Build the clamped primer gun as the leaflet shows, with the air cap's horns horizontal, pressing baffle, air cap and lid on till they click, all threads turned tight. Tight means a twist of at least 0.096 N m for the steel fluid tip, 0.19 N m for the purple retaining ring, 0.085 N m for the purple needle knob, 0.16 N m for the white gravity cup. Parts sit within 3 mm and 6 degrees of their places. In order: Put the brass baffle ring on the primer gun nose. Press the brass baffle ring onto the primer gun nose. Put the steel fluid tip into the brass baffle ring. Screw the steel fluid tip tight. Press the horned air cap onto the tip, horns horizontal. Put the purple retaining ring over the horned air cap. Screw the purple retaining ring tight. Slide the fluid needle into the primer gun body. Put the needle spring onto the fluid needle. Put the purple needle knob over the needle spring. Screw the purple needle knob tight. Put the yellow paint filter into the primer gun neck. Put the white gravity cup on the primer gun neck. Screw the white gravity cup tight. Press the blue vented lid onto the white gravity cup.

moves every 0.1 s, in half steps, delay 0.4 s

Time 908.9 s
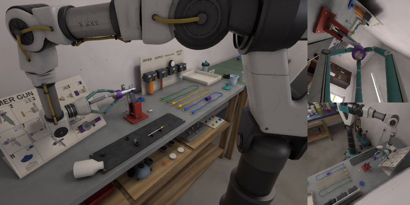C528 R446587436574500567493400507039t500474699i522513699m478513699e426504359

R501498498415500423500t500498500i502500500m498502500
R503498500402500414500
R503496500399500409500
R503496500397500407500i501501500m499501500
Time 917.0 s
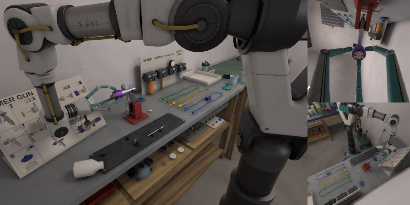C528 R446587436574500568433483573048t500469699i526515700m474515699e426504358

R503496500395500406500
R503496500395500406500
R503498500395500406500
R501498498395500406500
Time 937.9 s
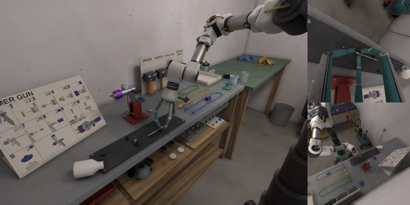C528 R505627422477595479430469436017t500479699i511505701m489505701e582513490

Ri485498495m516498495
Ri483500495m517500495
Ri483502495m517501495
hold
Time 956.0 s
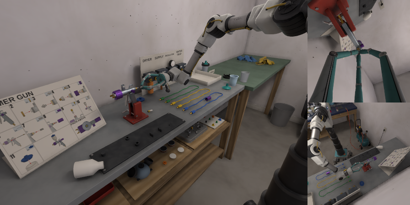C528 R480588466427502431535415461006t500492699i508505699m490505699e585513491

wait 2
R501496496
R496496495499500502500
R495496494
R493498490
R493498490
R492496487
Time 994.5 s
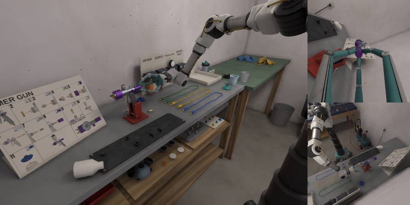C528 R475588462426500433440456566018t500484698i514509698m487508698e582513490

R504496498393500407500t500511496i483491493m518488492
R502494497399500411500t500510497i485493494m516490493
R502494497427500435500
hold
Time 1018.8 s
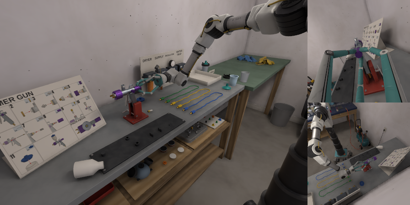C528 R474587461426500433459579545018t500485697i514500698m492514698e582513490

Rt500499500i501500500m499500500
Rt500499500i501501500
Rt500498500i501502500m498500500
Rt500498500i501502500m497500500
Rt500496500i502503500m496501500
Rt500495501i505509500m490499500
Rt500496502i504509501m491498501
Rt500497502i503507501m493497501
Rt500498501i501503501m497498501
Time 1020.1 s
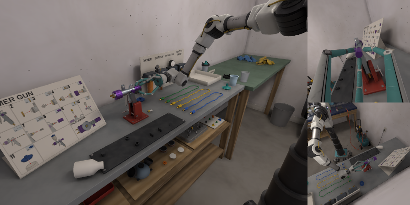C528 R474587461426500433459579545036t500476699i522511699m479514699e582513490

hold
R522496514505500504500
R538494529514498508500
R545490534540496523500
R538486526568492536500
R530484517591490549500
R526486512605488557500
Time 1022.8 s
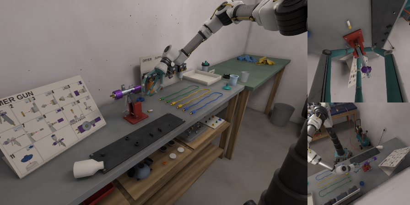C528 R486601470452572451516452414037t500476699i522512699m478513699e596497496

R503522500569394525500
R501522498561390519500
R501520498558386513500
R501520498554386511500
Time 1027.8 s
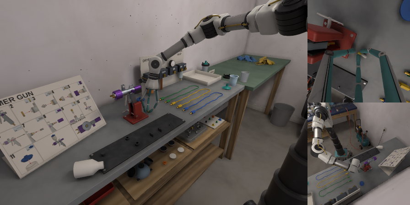C528 R485630469483598488580521556014t500481699i511505701m491504701e575512487

R502474497
R506448492502502501500
R515418474507512510500
R532402451514524518500
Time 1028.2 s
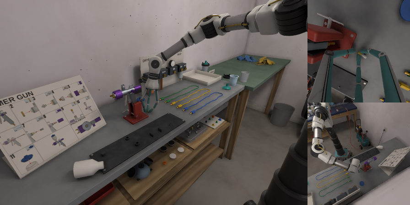C528 R485629469483598488580521556014t500481699i510506701m492504701e575512487

R545392427520536527500
R555386411523542532500
R556384402524546538500
R555382401524548541500
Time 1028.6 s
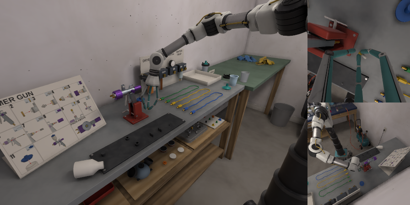C528 R487620467478597492582523553014t500481699i510507701m492505701e581507490

R555382401522548544500
R553382403521548548500
R550384400519546552500
R541390399518546556500
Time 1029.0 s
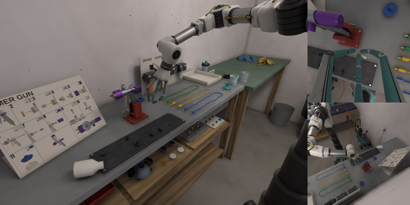C528 R495602454461591511587533537014t500481699i510507701m492505701e589500494

R513408392517546560500e357570430
R483430390516544562500
R465456406511534551500
R465478431508524536500
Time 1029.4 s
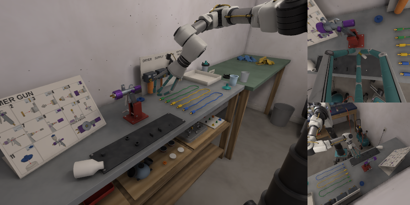C528 R502583439443576533582553520014t500481699i510507701m492504701e582503491

R473492457506516525500e430522440
R476500465504510518500e437488445
R474502465504508518500e425444441
R471502468505508516500e420424430
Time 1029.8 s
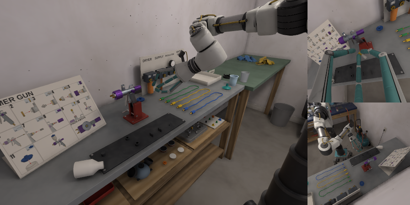C528 R497573425433555549567574508014t500481699i510507701m492504701e558515476

R470498473505508516500e423414422
R454496481507514528500e417414400
R424496491509520544500
R401488518510524560500e420426360
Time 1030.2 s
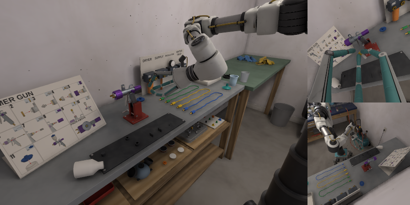C528 R492573420430547554559581507014t500481699i510507701m492504701e546511465

R392482554511522566500e447446395
R397476583509518567500e469470432
R409476597509514562500e485502466
R420480593508510556500e492516481
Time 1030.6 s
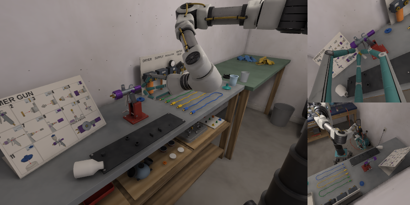C528 R482572419428530562542591506014t500481699i510507701m492504701e532499446

R430484580508508549500e490526480
R445492559507506538500e490526477
R465504539504504525500e490524477
R482510521502502514500
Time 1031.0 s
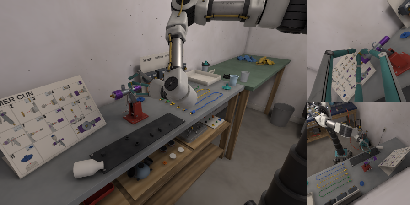C528 R465567433429500570508599508014t500481699i510507701m492504701e528496436

R493510510
R499506504
R502502501
hold
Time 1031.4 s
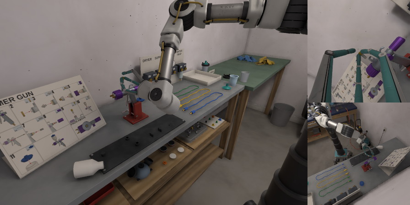C528 R458566441432486572491599511014t500481699i510507701m492504701e526499433

hold
hold
hold
hold
R504500498512502501500e493510482
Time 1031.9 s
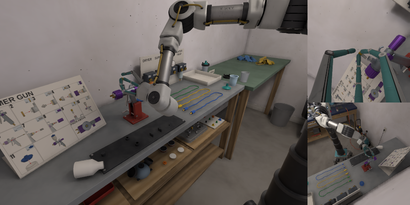C528 R457567442432485572490599511014t500481699i510507701m492504701e526500432

R504502498520502500500e487514460
R503504500524500498500
R501502498
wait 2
R503498500502500501500
hold
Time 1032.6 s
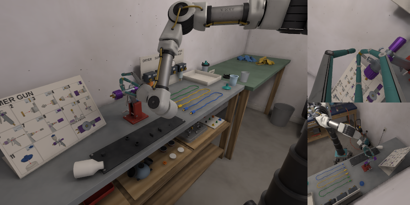C528 R457568442432479570490598520014t500481699i510507701m492504701e525502427

hold
hold
R504496498
hold
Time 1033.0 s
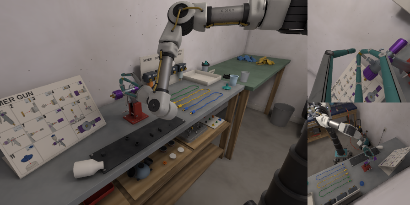C528 R457568442432477570491597522014t500481699i510507701m492504701e524503426

R502496497
R501496498
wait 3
R501498498503500500500
hold
hold
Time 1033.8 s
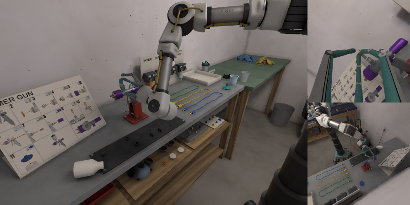C528 R457568442432477570490597522014t500481699i510507701m492504701e524503426

hold
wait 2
R503498500
hold
R501500498
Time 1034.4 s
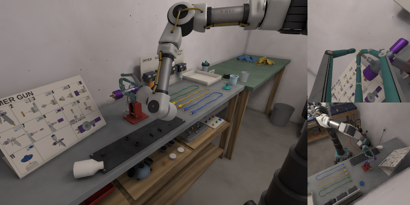C528 R457568442432477570491597523014t500481699i510507701m492504701e524503426

hold
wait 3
R503494500
R503490500
hold
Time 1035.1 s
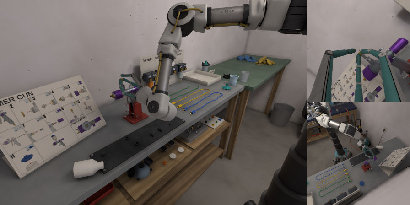C528 R456568442432477570491597523014t500481699i510507701m492504701e524503426

hold
hold
hold
hold
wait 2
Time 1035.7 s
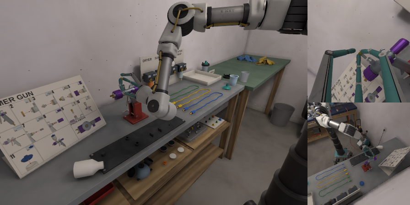C528 R456568442432477570491597523014t500481699i510507701m492504701e524503426

hold
R502496497503500500500
hold
hold
hold
R503498500
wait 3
R503494500
R503490500
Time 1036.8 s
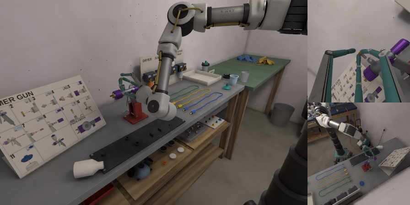C528 R456568442432476569491596525014t500481699i510507701m492504701e524503425

hold
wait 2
R502496497
hold
hold
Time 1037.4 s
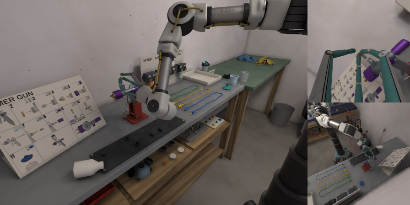C528 R456567442432476569491597525014t500481699i510507701m492504701e524502426

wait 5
R503494500
R503492500
hold
hold
R501494498
hold
hold
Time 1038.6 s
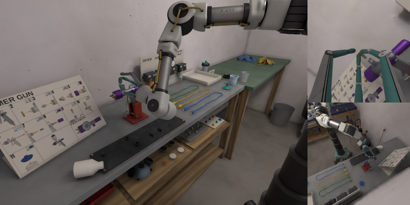C528 R456566442432476569491597525014t500481699i510507701m492504701e524502426

R504496498
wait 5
R501498498
hold
hold
hold
R504500495501512496500
R503502492503524490500e493510472
R503506490502530487500e492514467
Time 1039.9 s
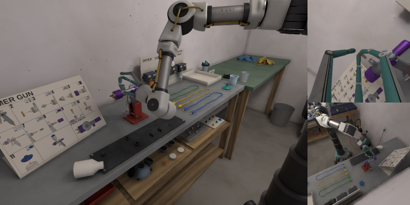C528 R456566442432476569491597525014t500481699i510507701m492504701e524502426

R501506488502530487500e492514464
R502504491500522490500e495514474
R504502495500516493500e496510482
hold
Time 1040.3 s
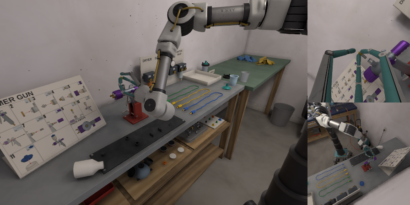C528 R456567442438478575497596526014t500481699i510507701m492504701e524503423

hold
R503496500500502500500
hold
hold
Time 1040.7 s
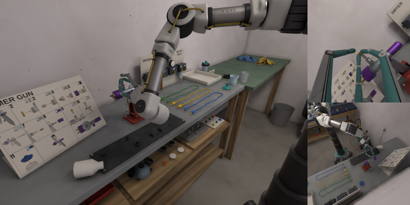C528 R457568441445480581505596527014t500481699i510507701m492504701e523504419

hold
hold
hold
R501500498
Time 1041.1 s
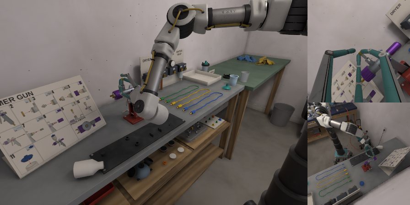C528 R457568441446480582505596526014t500481699i510507701m492504701e523504419

R501504498
R501508498
R503510500
R503510500
R504510498
R504510498
R504510498
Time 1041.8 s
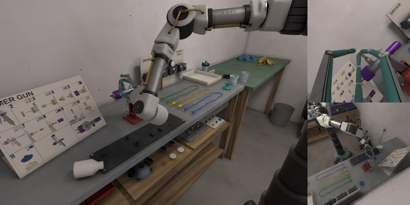C528 R456569441446480582505596526014t500481699i510507701m492504701e523505418

R503510500
R503510500
R504510498
R502508497
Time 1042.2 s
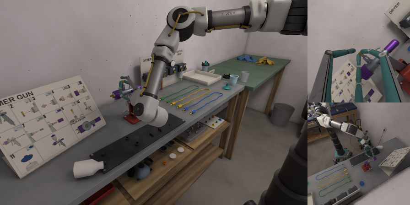C528 R457572441446480582505596526014t500481699i510507701m492504701e523507418

hold
hold
hold
Ri492499498m509499498
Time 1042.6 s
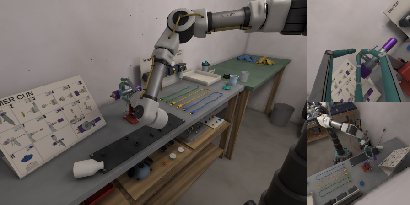C528 R457574441446480582505596526014t500481699i510507701m492504701e523509417

Ri497500499m503500499
Ri501500500m499500500
Rt500498500i501501500m499501500
Rt500497500i501501500m498502500
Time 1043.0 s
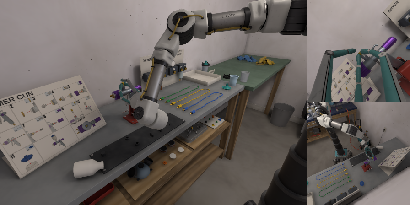C528 R456574441446480582505596526014t500481699i510507701m492504701e523509417

Rt500496500i502502500m498502500
Rt500495500i504503499m495503499
Rt500498500i506503498m492505499
Rt500501500i504501498m494504499
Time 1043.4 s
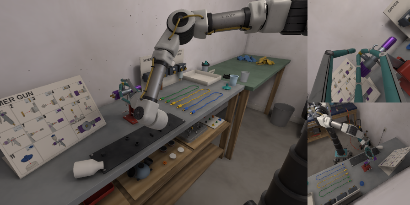C528 R456574441446480582505596526017t500480699i512508702m491504701e523509417

R510492490t500499500i505502499m494504499
R520486470498500499500t500492500i508504500m492505500e495484474
R530486450489500494500t500489500i510505500m490506500e494464471
R531492436476500485500t500494500e495448484
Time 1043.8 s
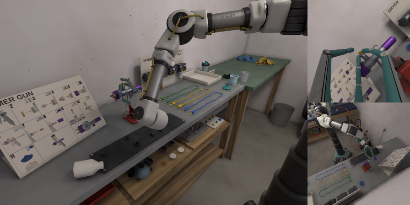C528 R456574441446480582505596526028t500476699i516511700m484508700e523509417

R531502428462500477500t500499500
R530512427453502469500
R528514426446502465500t500501500
R527516425445500463500
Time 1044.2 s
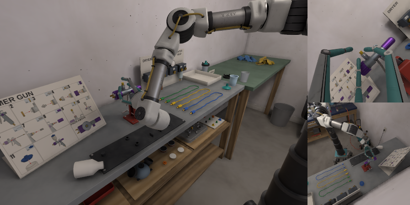C528 R459573437445484582507597524048t500468699i525515700m475514700e522505414

R527516425444500465500
R523516430447500467500
R521512436452500471500
R517512445459500474500
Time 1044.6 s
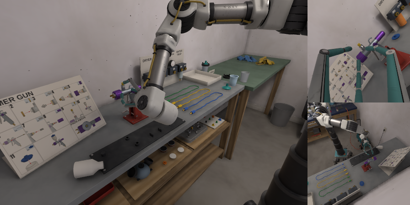C528 R464578425446514583523597499051t500468699i528516700m472516700e523496419

R515510454467500478500
R512508464472500481500
R510506473478500486500
hold
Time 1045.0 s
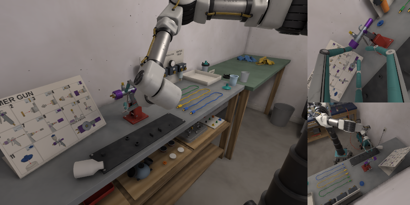C528 R467583414451546574540587472051t500468699i528516700m472516700e525491426

hold
hold
hold
hold
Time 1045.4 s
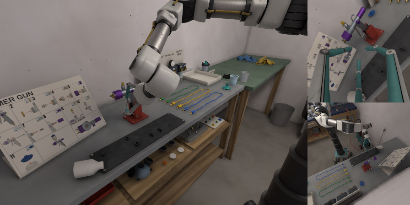C528 R469586408457562566549577460051t500468699i528516700m472516700e526491430

hold
B507497504
B519492511
B533486518
B544482524
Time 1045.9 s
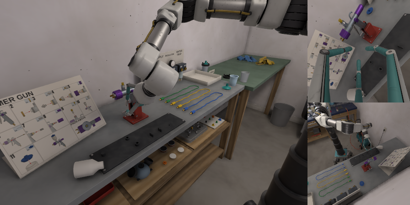C528 R470586407457563565550576458051t500468699i528516700m472516700e526491430

B553479528
B557478531
B557478531
B553480530
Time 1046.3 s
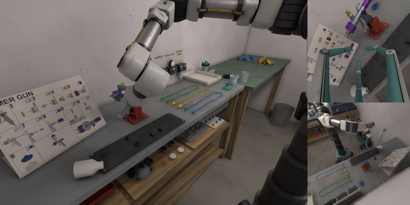C528 R454586400454563563551576461051t500468699i528516700m472516700e510491426

B546483526
B535487520
R509492494 B522492512
hold
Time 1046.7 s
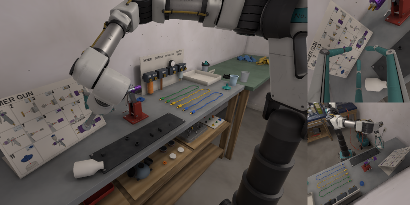C528 R425586386449563558555576466051t500468699i528516700m472516700e478491416

hold
hold
hold
hold
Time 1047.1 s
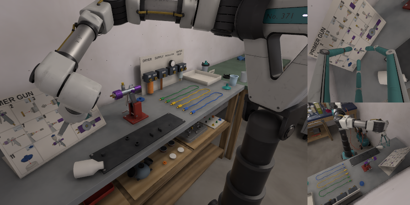C528 R412586378447563556556576468051t500468699i528516700m472516700e465491410

hold
hold
hold
hold
